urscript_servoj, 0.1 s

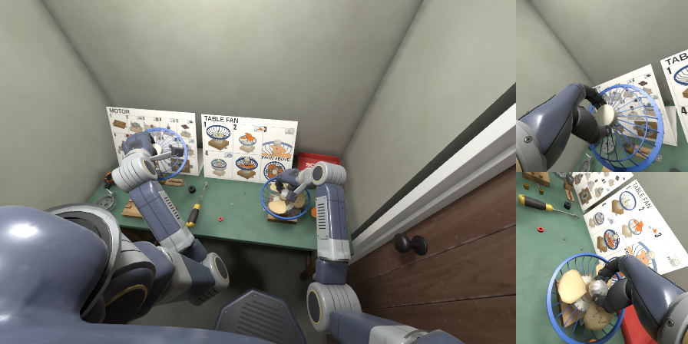R joints -37 28 22 84 13 -82 -40, 495 33 145, 0 -1 -100, 56 83 -1, 24, tips 15 27 124, 24 65 125, 7 67 125, -10 42 56, -22 41 51. L joints -17 16 64 119 -4 -57 -8, 436 499 291, 42 34 -84, -57 -62 -54, 38, tips 12 -20 124, 23 -73 125, 7 -73 126, -10 -43 56, -22 -42 51. Torso joints 705. Base. Camera 104 23 740, 60 18 -78, 29 -96 0
servoj([-0.6464, 0.4916, 0.3853, 1.4691, 0.2200, -1.4332, -0.6910]) # right
rq_move(190) # right
set_thumb([0.015, 0.027, 0.124]) # right
set_index([0.024, 0.065, 0.125]) # right
set_middle([0.007, 0.067, 0.125]) # right
set_ring([-0.010, 0.042, 0.056]) # right
set_little([-0.022, 0.041, 0.051]) # right
servoj([-0.3010, 0.2806, 1.1097, 2.0816, -0.0628, -0.9876, -0.1427]) # left
rq_move(155) # left
set_thumb([0.012, -0.020, 0.124]) # left
set_index([0.023, -0.073, 0.125]) # left
set_middle([0.007, -0.073, 0.126]) # left
set_ring([-0.010, -0.043, 0.056]) # left
set_little([-0.022, -0.042, 0.051]) # left
set_torso([0.705])
set_base([0.000, 0.000, 0.0000])

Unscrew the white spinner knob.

servoj([-0.5006, 0.6287, 0.3305, 1.2552, 0.4079, -1.6160, -1.1539]) # right
rq_move(230) # right
set_thumb([0.018, 0.065, 0.107]) # right
set_index([0.021, 0.047, 0.118]) # right
set_middle([0.006, 0.048, 0.117]) # right
set_little([-0.021, 0.041, 0.051]) # right
servoj([-0.3004, 0.2830, 1.1090, 2.0783, -0.0647, -0.9861, -0.1436]) # left
rq_move(196) # left
set_thumb([0.019, -0.063, 0.108]) # left
set_index([0.020, -0.050, 0.118]) # left
set_middle([0.006, -0.051, 0.117]) # left
set_little([-0.021, -0.042, 0.051]) # left
